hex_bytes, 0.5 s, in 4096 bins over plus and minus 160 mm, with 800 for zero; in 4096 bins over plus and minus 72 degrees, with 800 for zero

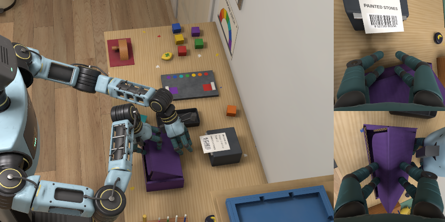R -24 1376 863, 39 92 6, 91 -39 14, 40, tips 18 -28 130, 19 28 131, -19 28 131, -19 -28 131. L 104 1424 886, 42 84 -34, -2 -36 -93, 22, tips 19 19 131, 19 -19 131, -19 -19 131, -19 19 131. Base. Camera 1492, 2 80 59, 100 -2 0

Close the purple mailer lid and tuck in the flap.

800800800800800800D178008388018007847F68007817E680086D7E0800800800800800800CC88008008008008008008007FC80E800800800800800800
